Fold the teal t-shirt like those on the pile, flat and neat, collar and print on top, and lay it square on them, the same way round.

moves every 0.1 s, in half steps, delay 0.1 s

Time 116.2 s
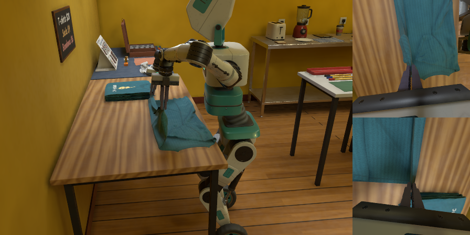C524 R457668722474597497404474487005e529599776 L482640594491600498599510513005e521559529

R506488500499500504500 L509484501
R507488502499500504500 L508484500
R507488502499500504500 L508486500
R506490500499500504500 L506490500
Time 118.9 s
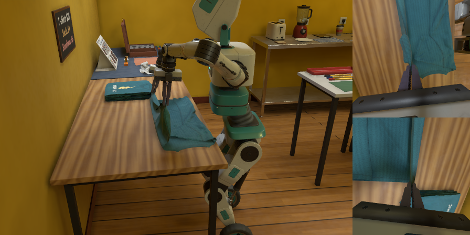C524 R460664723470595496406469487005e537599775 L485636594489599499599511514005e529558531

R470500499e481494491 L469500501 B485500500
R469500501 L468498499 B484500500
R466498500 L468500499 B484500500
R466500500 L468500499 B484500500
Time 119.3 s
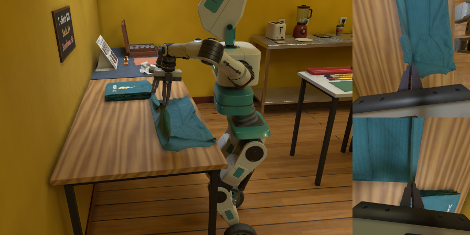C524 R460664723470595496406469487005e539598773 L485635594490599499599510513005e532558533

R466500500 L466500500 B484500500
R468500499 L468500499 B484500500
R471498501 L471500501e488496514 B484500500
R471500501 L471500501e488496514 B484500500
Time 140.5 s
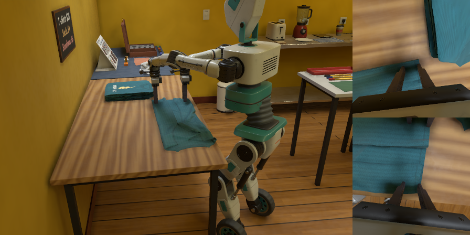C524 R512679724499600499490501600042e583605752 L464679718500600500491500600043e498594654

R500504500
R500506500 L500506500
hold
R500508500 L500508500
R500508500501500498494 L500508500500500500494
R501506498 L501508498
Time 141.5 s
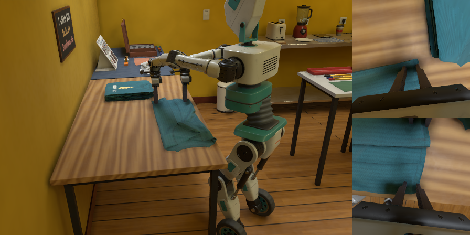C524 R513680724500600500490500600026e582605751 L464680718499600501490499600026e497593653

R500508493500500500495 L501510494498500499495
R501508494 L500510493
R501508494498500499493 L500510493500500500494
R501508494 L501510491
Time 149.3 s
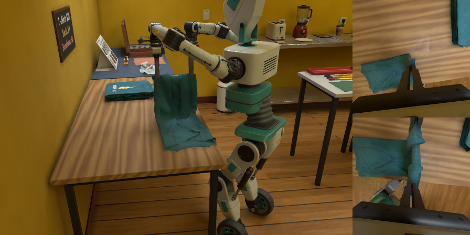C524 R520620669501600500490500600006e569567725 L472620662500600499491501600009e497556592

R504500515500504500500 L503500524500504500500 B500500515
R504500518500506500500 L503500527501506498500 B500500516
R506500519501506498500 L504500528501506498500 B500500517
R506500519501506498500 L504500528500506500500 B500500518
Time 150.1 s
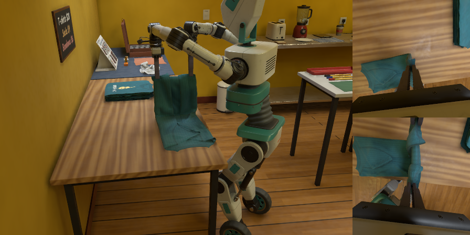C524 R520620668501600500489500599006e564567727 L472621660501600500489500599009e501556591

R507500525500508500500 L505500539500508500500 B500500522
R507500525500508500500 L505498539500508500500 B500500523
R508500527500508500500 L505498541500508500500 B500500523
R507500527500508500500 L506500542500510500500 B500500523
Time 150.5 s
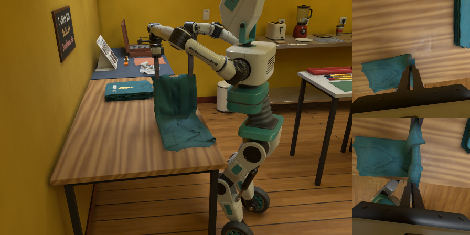C524 R520620668501600500489500599006e560567729 L472621659501600499489501599009e504555592

R508500528501508499500 L504500544501510501500 B500500524
R508500528501510499500 L505500543501510501500e502496540 B500500525
R509498527500510500500 L505502544500510500500 B500500525
R510498529500510500500 L506500546500510500500 B500500524
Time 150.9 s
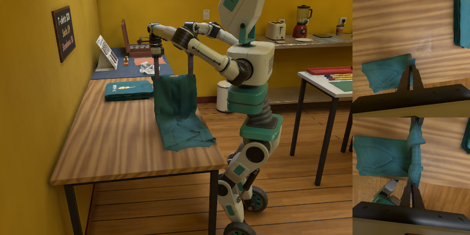C524 R520621667501600500488500599006e556567731 L472621658501600499489501599009e507555593

R509500532500510500500 L506500547500510500500 B500500524
R510500531500510500500 L507500546500508500500 B500500524
R508500529500510500500 L506500546500508500500 B500500524
R507500530500510500500 L505498546501510502500 B500500524
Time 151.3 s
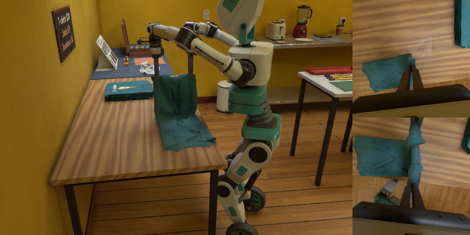C524 R520620667500600500488500599006e552567734 L472621658501600499489501599009e511556595

R508500529502508499500 L505500544501510502500 B500500524
R508500529502508499500 L504500544500510500500 B500500523
R507500529500510500500 L506500544500510500500 B500500523
R507500529500510500500 L505500544500510500500 B500500522
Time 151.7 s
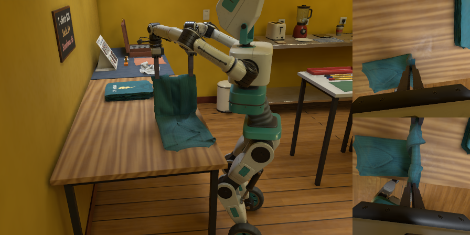C524 R520620667501600500488500599006e548567735 L472621658500600499488501599009e514558597

R508500528500508500500 L505500542500508500500 B500500521
R508500528500508500500 L504500542500508500500 B500500520
R508500525500510500500 L505500541501508502500 B500500520
R507500524500508500500 L505500538501508502500 B500500519
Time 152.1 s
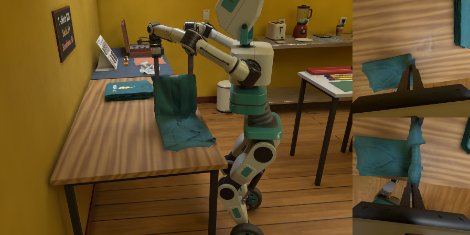C524 R520620667500600500488500599006e545567737 L472620659501600499489501599009e517560600

R508500523500508500500 L504500537500508500500 B500500518
R508500523501508497500 L505500536500508500500 B500500517
R507500523501508497500 L505500536500508500500 B500500516
R505500520500506500500 L504500531500506500500 B500500514
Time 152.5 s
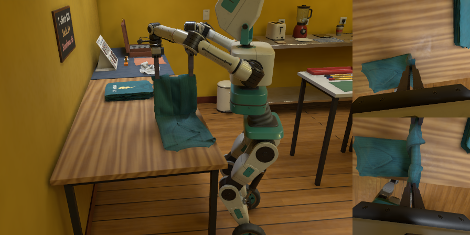C524 R520620668501600500489500599006e542568738 L472621659501600499489501599009e520561603

R505500520500506500500 L503500530500506500500 B500500513
R505500520500506500500 L503500530500506500500 B500500512
R505500515500506500500 L503500525500506500500 B500500511
R504500514500504500500 L503500523500506500500 B500500509
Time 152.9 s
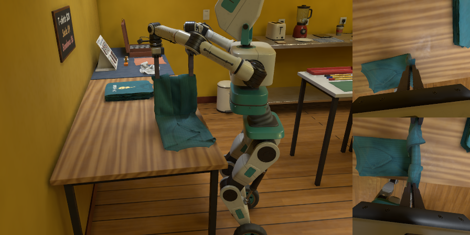C524 R520621669501600500490500599006e540568740 L472621660501600499490501600009e523564607

R504500514500504500500 L502500521 B500500508
R504500514500504500500 L503500518500504500500 B500500507
R504498509 L502500514 B500500505
R503498507500502500500 L501500513 B500500504
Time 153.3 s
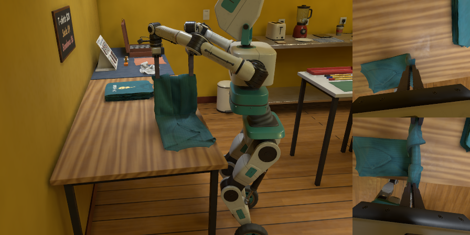C524 R520621669501600500491500600006e539568741 L472621662501600499491501600009e525566610

R502500506 L502500510500502500500
R502500506500502500500 L501500508
R501500504 L500500506500502500500
R500500504 L500500504
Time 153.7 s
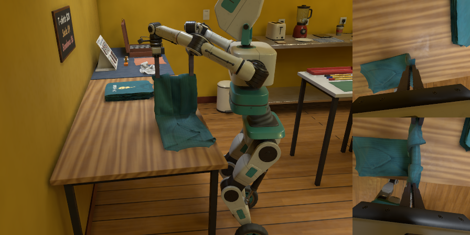C524 R521620670501600500491501600006e539568742 L472621663501600499492501600009e525567612

R499500503500502500500 L501500502
L501500502
hold
hold
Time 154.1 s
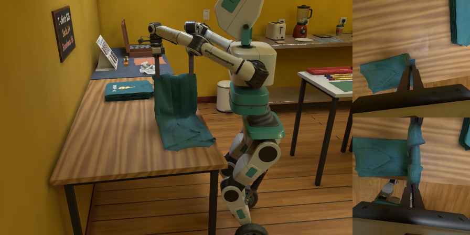C524 R521620671501600500492501600006e539569742 L473621664501600499492501600009e526567613

hold
R501496493 L501496493
R505492485 L504490483
R507486474 L507484474
R509482464 L509482464
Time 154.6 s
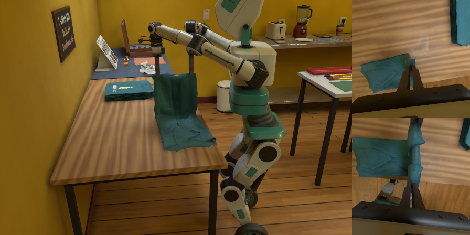C524 R521620669501600499492501600006e539568741 L473620662501600499492501600009e525566611

R510480455 L512482454
R511482448 L511480446503500501500
R513486445501500502500 L512484444
R513490445 L514490443
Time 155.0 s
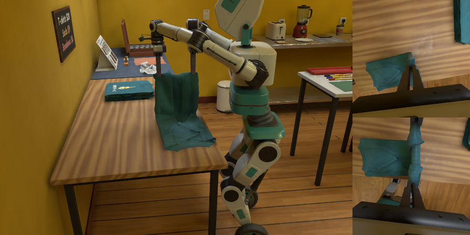C524 R523616660501600500492500600006e536564732 L475616653500600500492500600009e525559597

R512496444 L514496443
R512504444 L511500442
R511508442 L510506440
R509512442 L510512440
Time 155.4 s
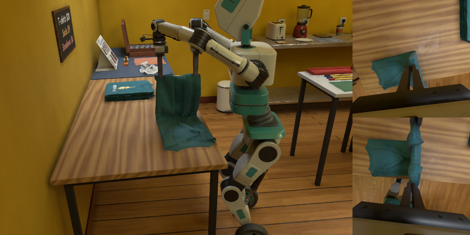C524 R526615647500600500492500600006e534561721 L478615640500600500492500600009e526556583

R510516444 L511516442
R510518444 L511518442
R511520446 L510520444500502500500e515498447
R510524449 L509522447e515500451
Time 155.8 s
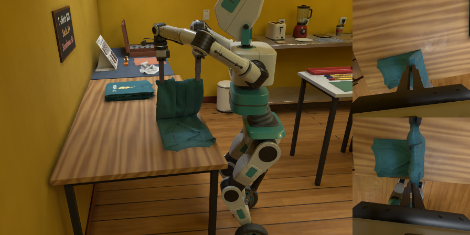C524 R528618637500600500492500600006e533561709 L480617629500600500492500600009e528556569

R509528451498502501500 L510528451
R507532454 L509532451
R508532460 L507532458
R506526467 L508528467
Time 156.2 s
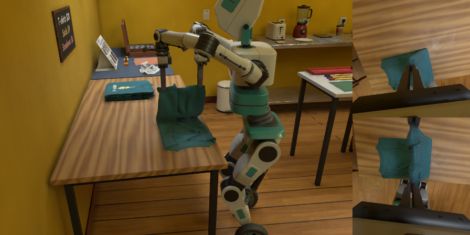C524 R530624624500600500493500600006e532563699 L482624616500600500493500600009e531557558

R504520477 L506522476
R503514486 L502514484
R501508493 L501508493
hold
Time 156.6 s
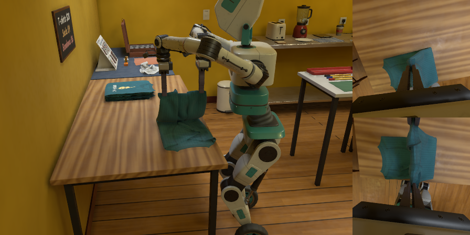C524 R531629619500600500493500600006e532565694 L483629610500600500493500600009e532559552

L500500500
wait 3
R499500503 L499498503500502500500 B500500501
R499500503500502500500 B500500503
R499500503 L500500504 B500500505
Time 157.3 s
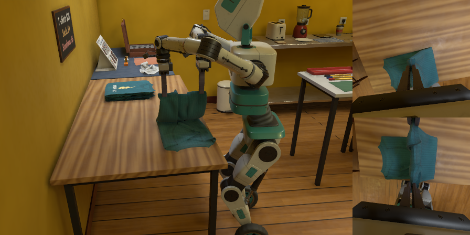C524 R531629618500600500493500600006e531565694 L483629610500600500493500600009e532559552

R499500503 L498500505 B500500507
R500500504502502499500 L497500508500502500500 B500500509
R498500507 L498500511 B500500510
R497498510500504500500 L497500514500504500500 B500500511
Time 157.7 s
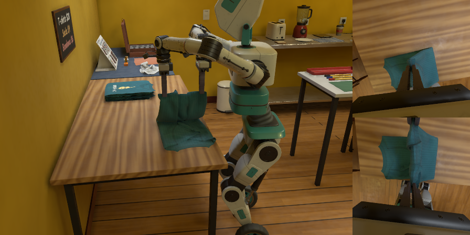C524 R531629618500600500492500600006e530565693 L484629609500600500492500600009e533560552

R496498512 L494500517 B500500513
R496500512500504500500 L494500519500504500500 B500500515
R496502512500506500500 L495500521500506500500 B500500516
R496500514500506500500 L494500525500506500500 B500500517
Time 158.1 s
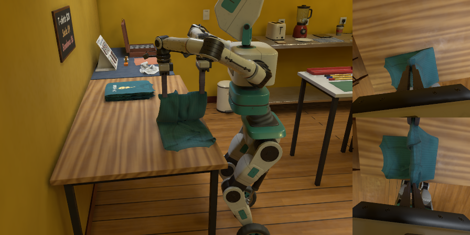C524 R532629617500600500491500600006e528564692 L484629607500600500491500600009e535560552

R495500518500506500500 L492500528500506500500 B500500518
R493500519500506500500 L492500530501508502500 B500500520
R493500519500508500500 L492500531501508502500 B500500521
R493500521500508500500 L490500532500508500500 B500500521
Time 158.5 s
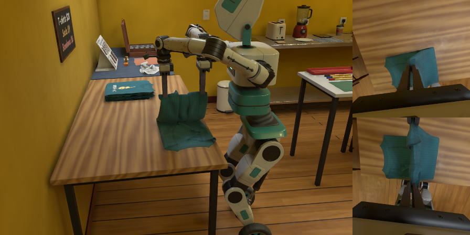C524 R532629616500600500490500600006e525564691 L485629606500600500491500600009e538560553

R491500523500508500500 L488500534500508500500 B500500522
R491500523502508500500 L488500538500508500500 B500500523
R493500522502508500500 L490498539500508500500 B500500523
R493498524500510500500 L489500539500508500500 B500500523
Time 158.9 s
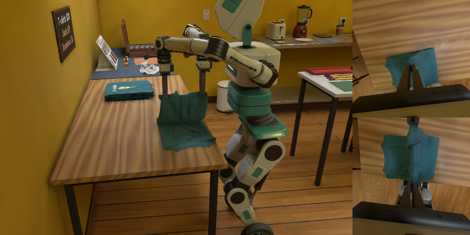C524 R532629616500600500490500599006e521564690 L485629605500600500490500599009e540560555

R492498526500510500500 L489500539500510500500 B500500524
R490500526500508500500 L488500540500510500500 B500500525
R491500523500508500500 L488500540500510502500 B500500524
R491500525500510500500 L487500542500510502500 B500500524
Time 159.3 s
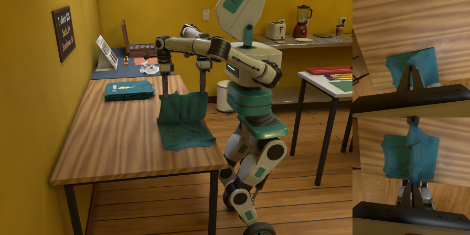C524 R532629616500600500490500599006e517564689 L485629605500600500490500599009e543561557

R491500527500510500500 L488500541500510500500 B500500524
R490500525500510500500 L488500541500508500500 B500500523
R492500525502510500500 L487500541500508500500 B500500523
R491500524502510500500 L488500541500510500500 B500500522
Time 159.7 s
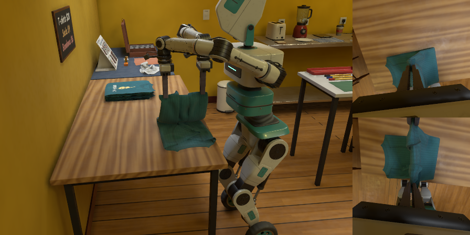C524 R532629615500600500489500599006e513563688 L485629605500600500489500599009e546563561

R491500524500508500500 L489500538500510500500 B500500521
R490500524500508500500 L489500538500508500500 B500500521
R492500522500508500500 L488500536500508500500 B500500520
R494500522500508500500 L489500534500508502500 B500500519
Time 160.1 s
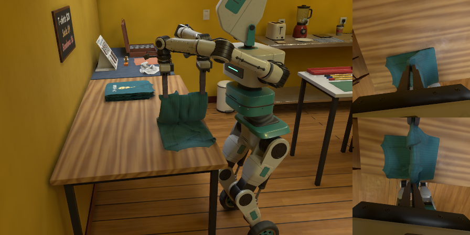C524 R532629616500600500490500599006e509563687 L485629605500600500489500599009e548564565

R493500522500508500500 L491500534500508502500 B500500517
R493500520500508500500 L490498534500508500500 B500500516
R493500518500508500500 L490500531500508500500 B500500515
R495500518502506500500 L492500528500506500500 B500500513
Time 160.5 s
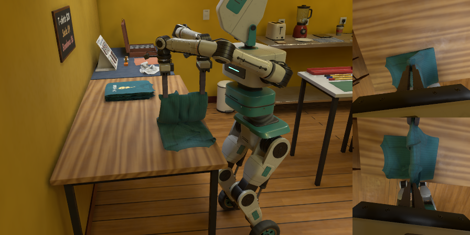C524 R532629616500600500490500600006e506563687 L485629606500600500490500600009e550566568

R495498516502506500500 L494500526500506500500 B500500512
R495498516500506500500 L494500524500506500500 B500500510
R497500514 L494500520500504500500 B500500509
R497500512500504498500 L494500517500504500500 B500500507
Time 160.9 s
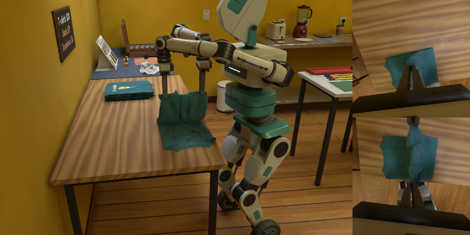C524 R532629617500600500491500600006e504563686 L484629607500600500491500600009e551567572

R497500508 L494500515502504500500 B500500505
R497502508500504500500 L496500514 B500500503
R497500506 L497500510500502500500
R498498504 L497500508
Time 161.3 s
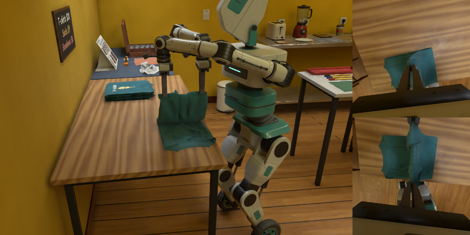C524 R532629618500600500492500600006e503564687 L484629608500600500492500600009e551568575

R500500504 L499500506500502500500
hold
hold
L500500500
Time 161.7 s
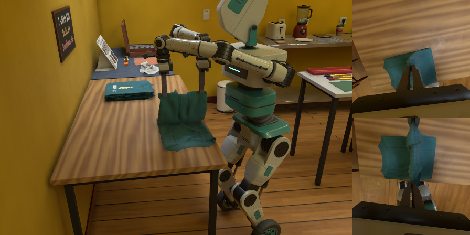C524 R531629618500600500493500600006e503564688 L484629610500600500493500600009e550569576

R500502498 L500502498
R501506492502500500500 L501506492
R504510484 L504510484502500500500
R505516476504500500500 L505516474504500500500
R506522470506500501500 L506522468506500501500
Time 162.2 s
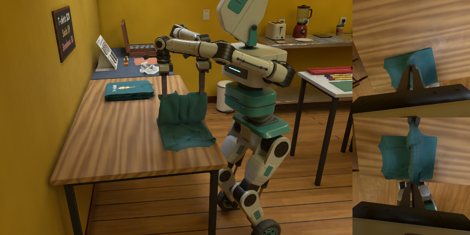C524 R532630617500600501493499600006e503564685 L484630608500600501493499600009e551569573

R506530465506500501500 L507528463508500501500
R507534461506502501500 L507532459508500501500
R507536461506502501500 L507536461506500501500
R507536463506500503500 L507538463506500501500
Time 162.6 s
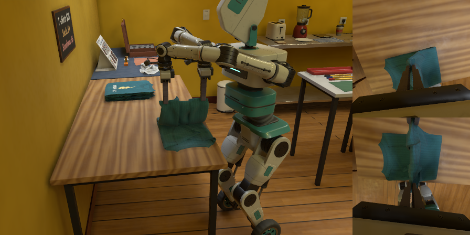C524 R533637609500600506493494600006e504566675 L485636600499600506493494600009e553570562

R506538465506500503500 L506536465506502501500
R506540467506500501500 L506538467508502501500
R506542468506500501500 L506542468508500501500
R506542470506500501500 L506544468508500501500
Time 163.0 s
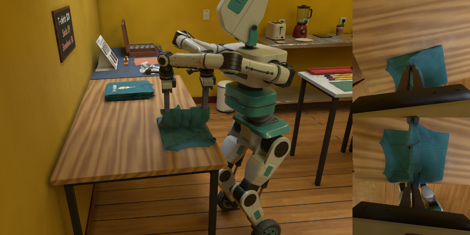C524 R534645601499599511494489599006e507570663 L487645592498599511494489599009e555574552

R505544472508500501500 L506544470508500501500
R505546472508500501500 L505546472508500501500
R505546474506502503500 L505546474508500501500
R505546476506502503500 L505548474506500501500
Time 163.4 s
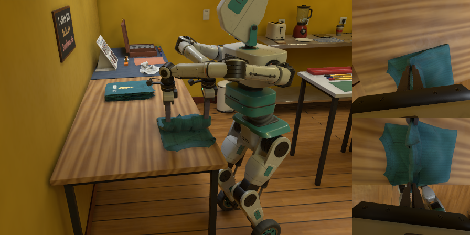C524 R536655595498598518494482598006e511575653 L488655586498599517494483598008e558580544

R505548478506500501500 L503548476506500501500
R504546480504500500500 L502546480506500501500
R502540484504500500500 L502538484506500503500
R501530488 L503530490
